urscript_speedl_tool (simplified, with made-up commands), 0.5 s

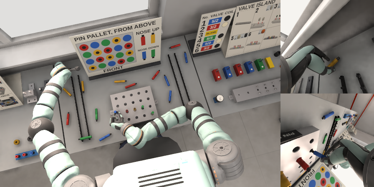R -116 1006 162, -10 48 87, -95 22 -23, 1, tips 13 29 105, 13 50 106, 5 36 57. L -421 1067 413, 0 100 0, 63 0 -77, 14, tips 12 -21 105, 13 -58 106, 5 -36 62. Base. Camera 1088, 0 97 26, 100 0 0

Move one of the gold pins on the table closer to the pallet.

right: speedl(in_tool([0.022, -0.001, 0.011, -0.07, 0.00, 0.12]), a=5)
right: rq_move(255)
right: set_thumb([0.000, 0.000, 0.000])
right: set_index([0.000, 0.000, 0.000])
right: set_middle([0.000, 0.000, 0.000])
left: speedl(in_tool([0.001, -0.001, 0.017, 0.00, 0.00, 0.00]), a=5)
left: rq_move(253)
left: set_thumb([0.000, -0.023, 0.001])
left: set_index([0.002, 0.026, 0.001])
left: set_middle([0.000, 0.000, 0.000])
set_base([0.000, 0.000, 0.000])
